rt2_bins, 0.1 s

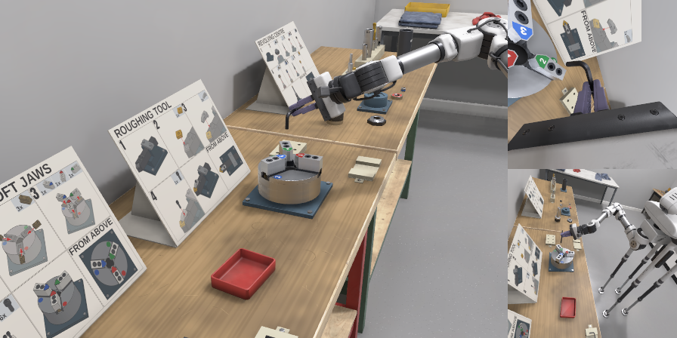R 834 -68 213, 86 -4 -50, 50 -6 87, 7. Base. Camera 378 1203 688, 37 -82 -43, -91 -41 -1

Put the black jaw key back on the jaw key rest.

0 127 128 127 131 127 127 255 128 128 128
